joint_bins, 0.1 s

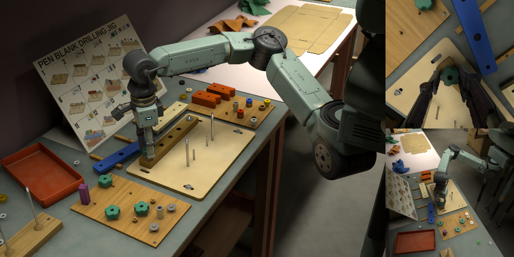R joints 39 111 -84 98 -69 93 11, 716 112 914, 0 0 -100, 76 -65 0, 34. Torso joints 583. Base. Camera 58 920 1668, 44 -70 -56, -86 -52 -3

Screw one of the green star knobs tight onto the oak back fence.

127 125 129 127 126 130 170 0 129 128 128 128
